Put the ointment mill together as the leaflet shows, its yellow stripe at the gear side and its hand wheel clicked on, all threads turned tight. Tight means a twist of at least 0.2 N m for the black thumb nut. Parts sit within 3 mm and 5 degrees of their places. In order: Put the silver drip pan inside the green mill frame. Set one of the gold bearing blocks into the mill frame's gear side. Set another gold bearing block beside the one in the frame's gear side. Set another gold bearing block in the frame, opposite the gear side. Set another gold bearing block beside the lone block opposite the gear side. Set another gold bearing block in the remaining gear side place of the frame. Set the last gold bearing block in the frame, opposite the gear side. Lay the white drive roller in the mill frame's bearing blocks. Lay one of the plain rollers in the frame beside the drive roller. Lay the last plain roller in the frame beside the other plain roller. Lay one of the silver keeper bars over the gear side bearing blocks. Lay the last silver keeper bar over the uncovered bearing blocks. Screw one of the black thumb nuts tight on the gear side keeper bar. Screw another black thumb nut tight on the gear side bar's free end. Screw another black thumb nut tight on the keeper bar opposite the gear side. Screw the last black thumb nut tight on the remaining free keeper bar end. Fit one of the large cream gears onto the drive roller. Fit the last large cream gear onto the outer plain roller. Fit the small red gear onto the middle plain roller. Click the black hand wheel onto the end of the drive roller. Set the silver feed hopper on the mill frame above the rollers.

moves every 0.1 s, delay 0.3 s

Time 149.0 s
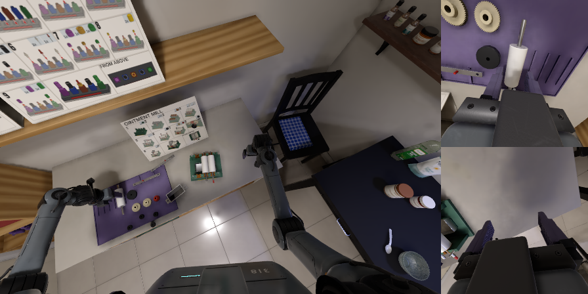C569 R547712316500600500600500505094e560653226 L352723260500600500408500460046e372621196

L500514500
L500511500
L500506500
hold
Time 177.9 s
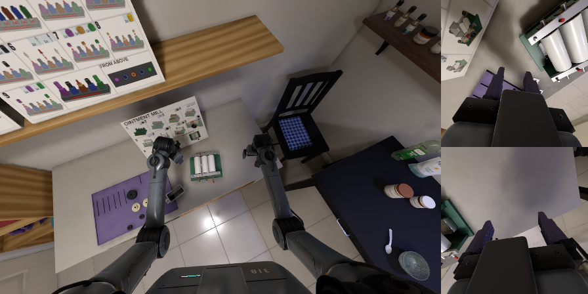C569 R547712316500600500600500505094e559653226 L436705309500600500581500442042e440653220

L447502473500466501500
L448502471499468500500
L451503468499469500500
L452503466500470501500
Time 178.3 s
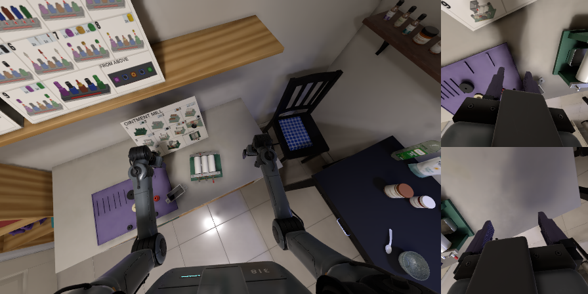C569 R547712316500600500600500505094e559653226 L412706299500600500600500495042e438654212

L454503463500472501500
L455503461500473500500
L457502460500475500500
L459502459499476501500
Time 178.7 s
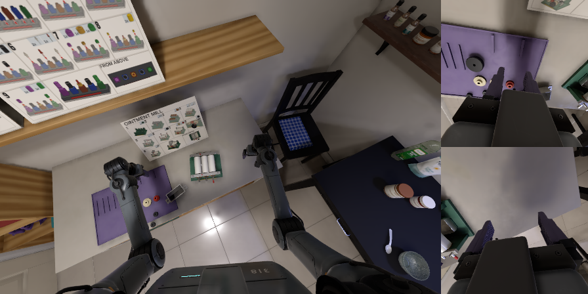C569 R547712316500600500600500505094e559653226 L390707284500600500591500541042e437654207

L460503460499477501500
L463503463500479500500
L473502473500484500500
L483501484500490501500
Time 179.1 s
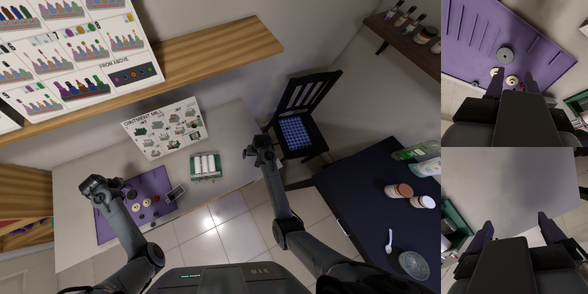C569 R547712316500600500600500505094e559653226 L371708267500600500569500572042e436655204

L492500493
L498500498499499500500
hold
L500500501500500500500
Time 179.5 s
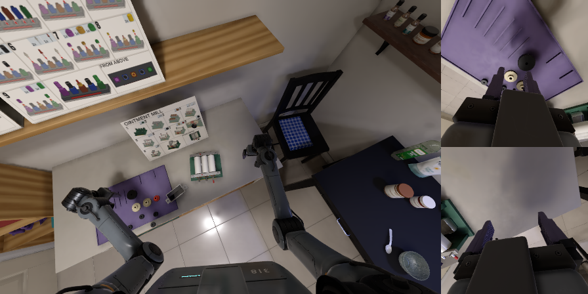C569 R547712316500600500600500505094e560653226 L360709256500600501552500585042e435654205

L500500500
B496493496
B489482488
B481470480
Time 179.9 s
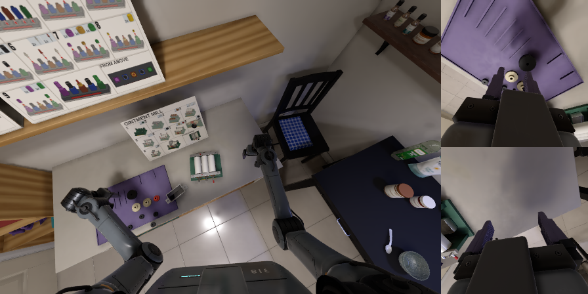C569 R547712316500600500600500505094e560653226 L360709256500600500552500585042e434654204

B474460474
B470454470
B469452468
B469453469
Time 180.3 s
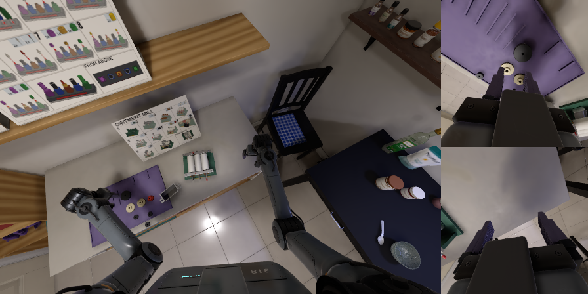C569 R552710316500600500600500505094e562651228 L365707256500600500552500585042e437653205

B472457472
B478465477
B485477484
B493489493
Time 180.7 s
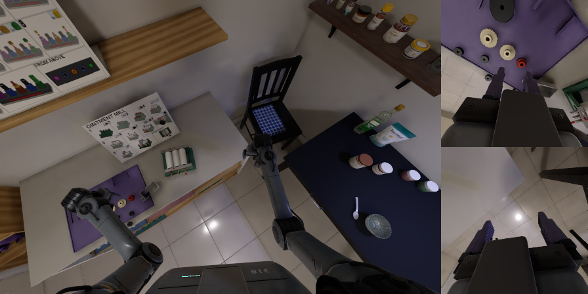C569 R550710311500600500600500505094e559651223 L363707253500600500553500585042e434653201

hold
hold
hold
hold
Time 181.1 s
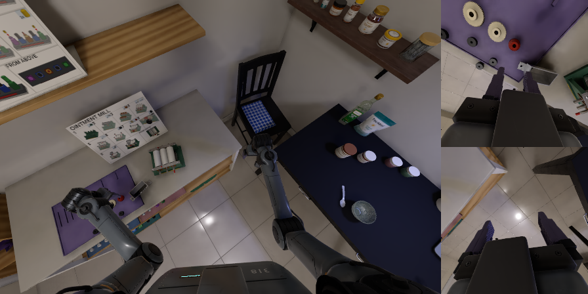C569 R547707318500600500600500507094e561647229 L362704255500600500550500586042e436649205

hold
hold
hold
R500503500e500503500 L500503500e500503500
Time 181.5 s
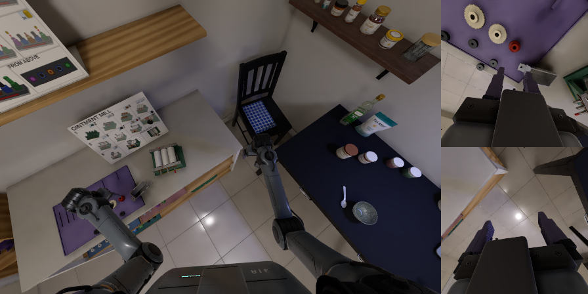C569 R544709315500600500600500506094e557650226 L358706255500600500552500586042e432651203

R500509500e500509500 L500509500e500509500
R500513500e500514500 L500513500e500514500
R500511500e500512500 L500511500e500512500
R500505500 L500505500
hold
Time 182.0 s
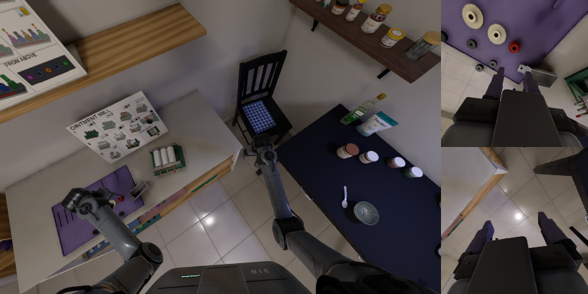C568 R546709319500600500600500506094e560649230 L360706257500600500551500586042e435651207

hold
hold
L496502495500498500500
L491504489500496500500
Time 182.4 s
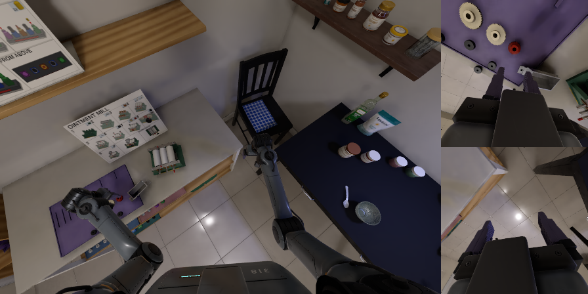C569 R547709315500600500600500506094e560650225 L361706254500600500552500586042e435651203

L483506480500492500500
L475509471500488500500
L470511465500486500500
L469512463500485500500
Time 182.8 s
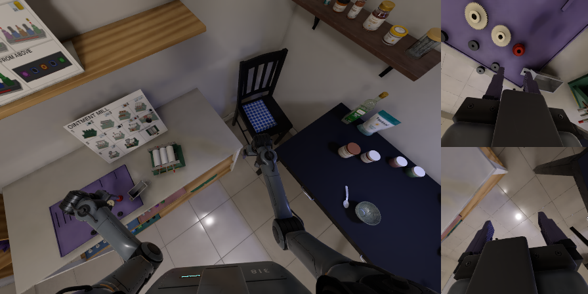C569 R547709315500600500600500506094e560650225 L358708250500600500548500588042e435651203

L473511467500486501500
L478510474499489501500
L488511485499494500500
L494511494
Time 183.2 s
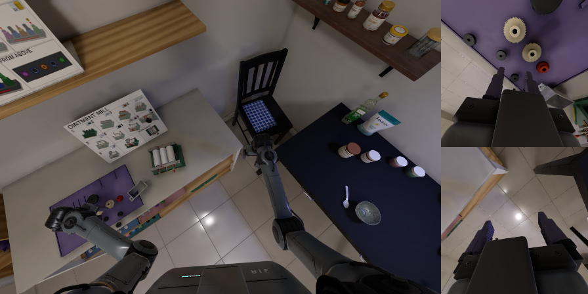C569 R547709315500600500600500506094e560650225 L345713235501600500528499596042e431651205

L499507499500499500500
hold
hold
L500507499
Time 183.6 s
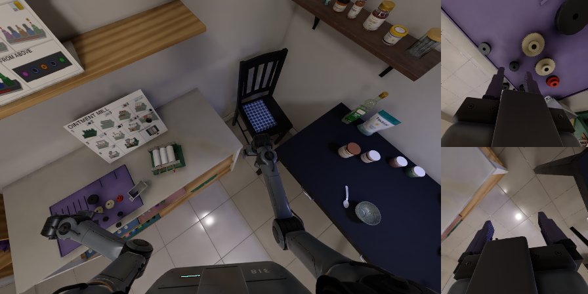C569 R547709315500600500600500506094e560650225 L340717229501600500520500598042e426650206

L501515499
L501517500
L500516501
L499514501
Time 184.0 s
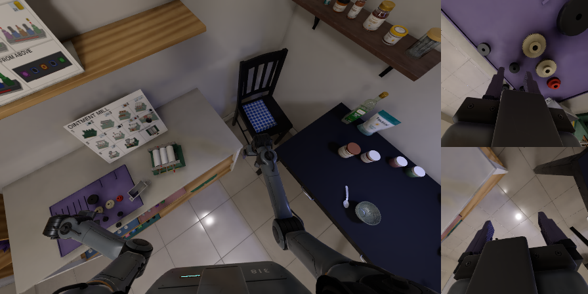C569 R547709315500600500600500506094e560650225 L340719229501600500519500598042e426650206

L500511500
L500506500
L500502500
hold
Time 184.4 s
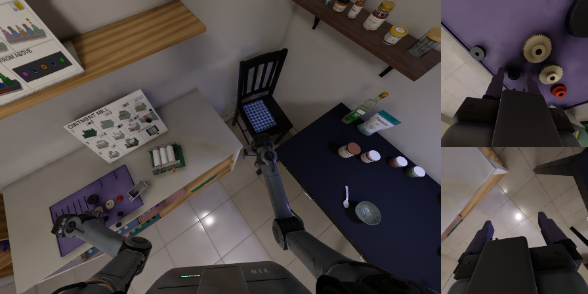C569 R547709315500600500600500506094e560650225 L340726229501600500519500598042e425650208

L500500500500500501460
L500500499500500501460
L501500500500500500460
L500500500
L500500500500500500471
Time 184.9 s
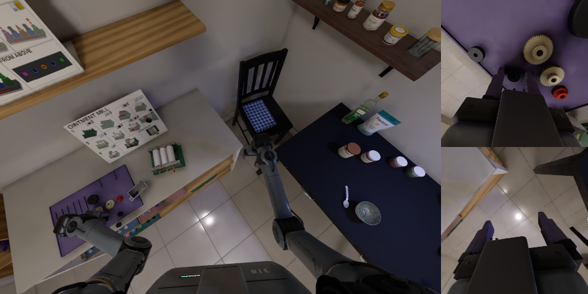C569 R547709315500600500600500506094e560650225 L340727229500600500519500598042e425650208

hold
hold
hold
hold
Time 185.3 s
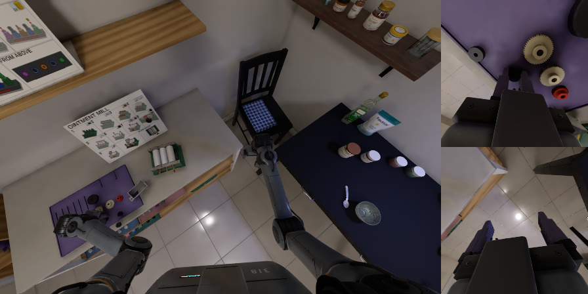C569 R547709315500600500600500506094e560650225 L340727229500600500519500598025e426650208

hold
L500492500
L501483501
L505476506500495500500
L512473513500489499500
L523476525500481499500
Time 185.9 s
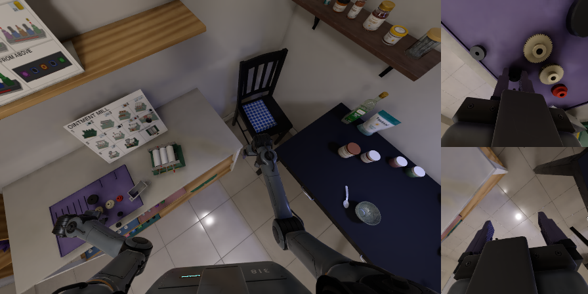C569 R547709315500600500600500506094e560650225 L341725229499600500519500598025e426650208

L531481534500473500500
L537485540500469500500
L538485541500468500500
L538485541500468500500
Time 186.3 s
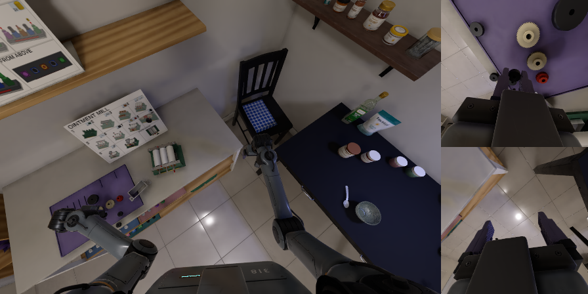C569 R547709315500600500600500506094e560650225 L348714237500600500497500600025e430651206

L538485541500467499500
L538485541500467499500
L538484541501467500500
L538484541501467500500
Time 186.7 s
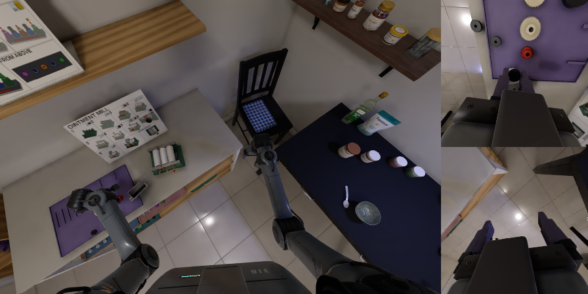C569 R547709315500600500600500506094e560650225 L365707255499600499450500587025e432651201

L538485542500467499500
L538488543500467499500
L537491542500467500500
L535495538500469500500e497497527
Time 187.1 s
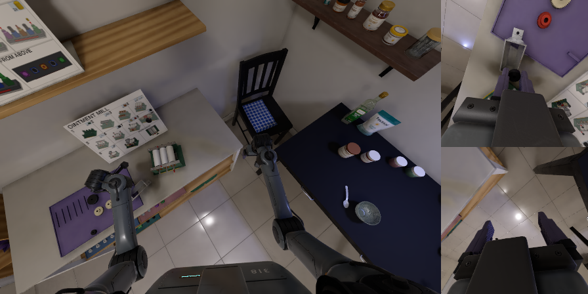C569 R547709314500600500600500506094e560650225 L382701273500600500415500552025e424650201

L531497534500473500500
L521503523501482500500
L510507512501490500500
L504509503
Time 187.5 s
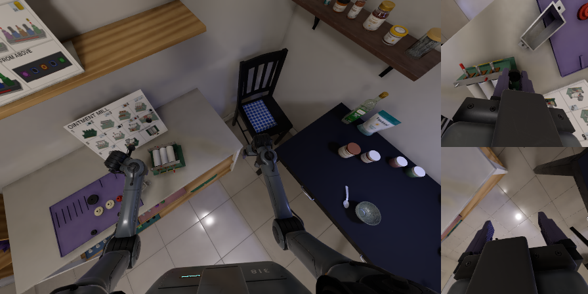C569 R547709315500600500600500506094e560650225 L398697291500600499400500507025e417648211

L501508501
L500505500500500500500
hold
hold
